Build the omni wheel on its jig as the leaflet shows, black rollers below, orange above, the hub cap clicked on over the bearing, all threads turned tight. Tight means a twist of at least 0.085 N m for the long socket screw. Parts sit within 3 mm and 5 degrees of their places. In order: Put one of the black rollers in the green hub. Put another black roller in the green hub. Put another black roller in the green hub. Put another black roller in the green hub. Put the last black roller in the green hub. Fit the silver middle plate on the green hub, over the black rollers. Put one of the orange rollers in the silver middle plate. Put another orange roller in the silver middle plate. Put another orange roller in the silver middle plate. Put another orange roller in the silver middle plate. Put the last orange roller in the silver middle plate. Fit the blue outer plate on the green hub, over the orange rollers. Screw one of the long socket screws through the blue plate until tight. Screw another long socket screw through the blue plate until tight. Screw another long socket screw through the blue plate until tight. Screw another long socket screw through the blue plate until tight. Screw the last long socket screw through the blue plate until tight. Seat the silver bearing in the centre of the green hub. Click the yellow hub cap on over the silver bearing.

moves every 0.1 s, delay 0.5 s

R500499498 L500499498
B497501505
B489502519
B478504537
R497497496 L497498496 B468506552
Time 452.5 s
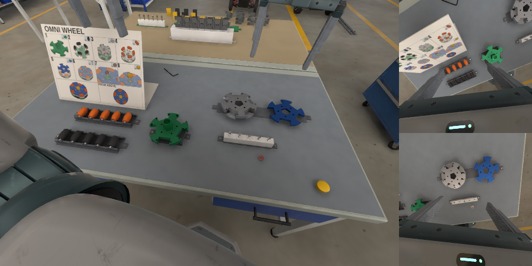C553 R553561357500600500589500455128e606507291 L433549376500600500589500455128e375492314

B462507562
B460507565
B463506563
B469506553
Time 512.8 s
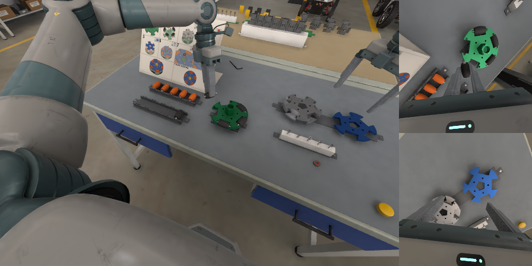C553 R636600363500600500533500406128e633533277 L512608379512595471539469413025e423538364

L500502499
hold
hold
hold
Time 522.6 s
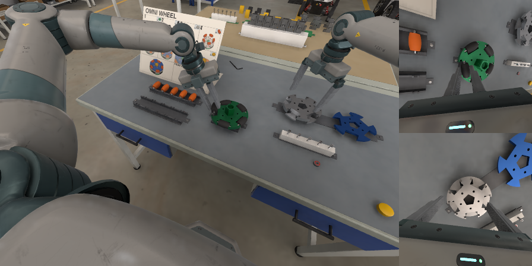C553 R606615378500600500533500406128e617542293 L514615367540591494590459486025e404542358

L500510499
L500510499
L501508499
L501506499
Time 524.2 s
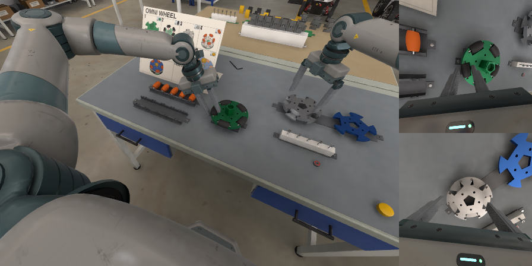C553 R606616379500600500533500406128e617542294 L514621367540591494590459486035e404545358

R501509498 L478478510501503505500
L467479519501505506500e488488493
R500500499500500500460 L457481528501506508500e486490492
R500499499500500500460 L449485535502507509500e487491492
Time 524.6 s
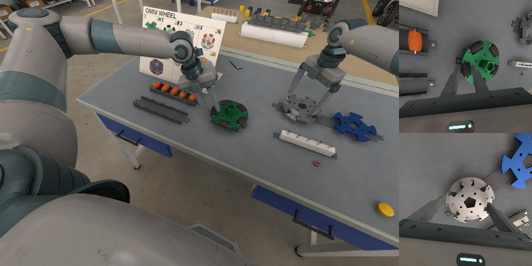C553 R606620379500600500533500406128e616545294 L513619367540591494590459486035e403545358

R500499499500500500460 L445490539502507510500e488496493
R500499499500499500490 L443495542503507510500e490497494
R500499498500500500490 L443498543503507510500e492498495
R500499498500500500490 L442501544503507510500e494498496
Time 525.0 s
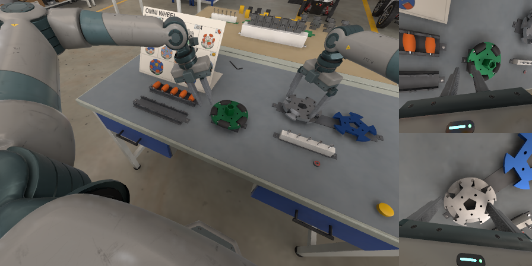C553 R606624379499600500533500406127e616547294 L504612372535593494592464482035e399541356

L443504544503507510500
L443506544504507510500
R500498499 L444508543504507510500
R500496499 L447511541505507510500
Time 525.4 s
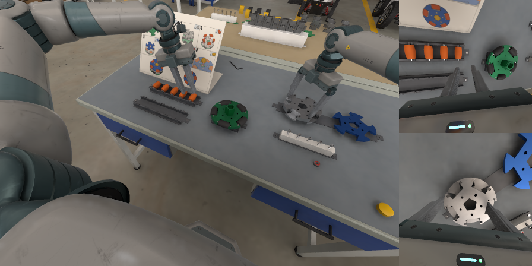C553 R606624379500600500533500406122e616547294 L486609386525597493593474473035e394539352

R500493498 L451513538505507510500e506502504
R499486498e496492502 L460515532505506509500
R497478498 L469514524504505507500
R487471496500501499500 L480512515503503505500
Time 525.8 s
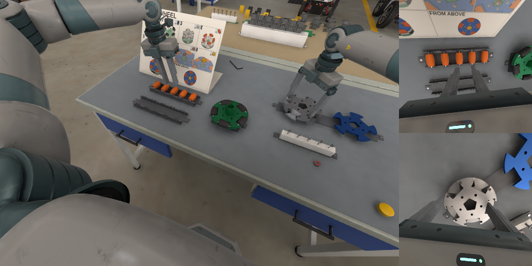C553 R606623379500600500533500406122e617547294 L466610401514599495592485465035e391539351

R475468494500503499500 L488509508
R458468493500504500500 L495505503
R445471491500505500500
R435476490500505500500
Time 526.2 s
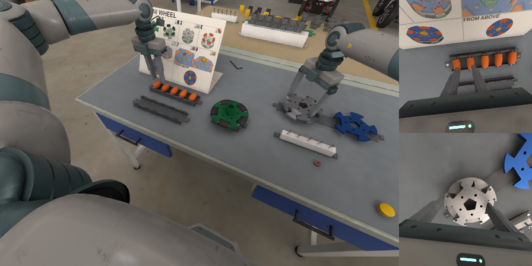C553 R606622378499600500533500406122e617546293 L450615413504600498590496457035e391540350

R431480489500505500500
R430483489499505501500
R429485489499504501500
R431488489499504501500
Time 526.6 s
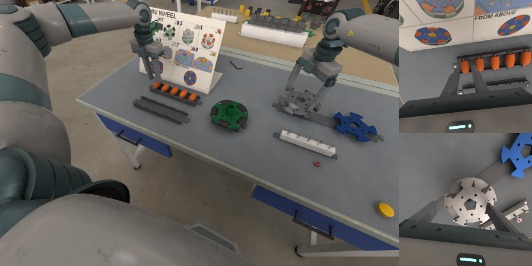C553 R596612377500600500530500404122e616539293 L446619417500600500590499455035e392541351

R433490489500504500500e468490515
R442492490500505500500e470492513
R451495491500504500500e472494512
R467497494
